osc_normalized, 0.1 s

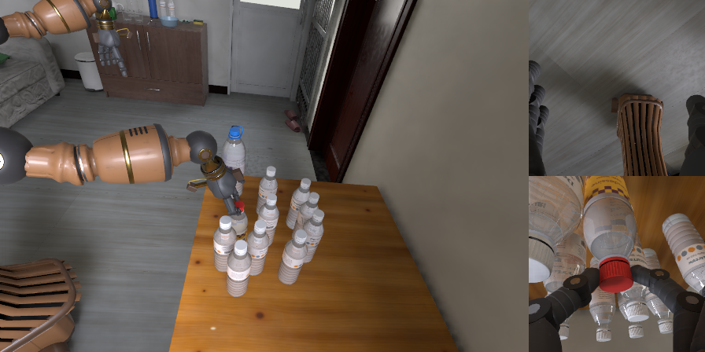R 656 -585 906, 36 -20 -91, 61 79 7, 24, tips 0 -23 144, 23 88 140, 0 19 146, -23 88 140. L 700 236 1036, 0 0 -100, 0 -100 0, 126, tips 0 76 145, 23 -74 147, 0 -74 147, -23 -74 147. Camera 288 -963 1475, 60 47 -65, 69 -71 11

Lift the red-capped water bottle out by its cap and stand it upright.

[0.001, -0.002, 0.050, 0.000, 0.000, 0.000, 0.85, 0.000, 0.000, 0.000, 0.000, 0.000, 0.000, 0.000, 0.000, 0.000, 0.000, 0.000, 0.000, 0.000, 0.000, 0.000, 0.000, 0.000, 0.000, -1.00, 0.000, 0.000, 0.000, 0.000, 0.000, 0.000, 0.000, 0.000, 0.000, 0.000, 0.000, 0.000]
